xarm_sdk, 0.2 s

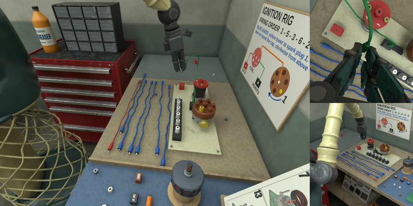R 856 -248 197, 26 -5 -96, -21 -98 0, 10. Base. Camera 507 -868 520, 27 74 -61, 94 -35 -1
arm.set_servo_cartesian([856.3, -248.4, 196.8, -179.8, -15.6, -12.2])
arm.set_gripper_position(78)
base.move(0.0, 0.0, 0.0)

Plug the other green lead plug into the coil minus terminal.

arm.set_servo_cartesian([878.4, -280.5, 209.5, -179.5, -23.2, -6.3])
arm.set_gripper_position(1)
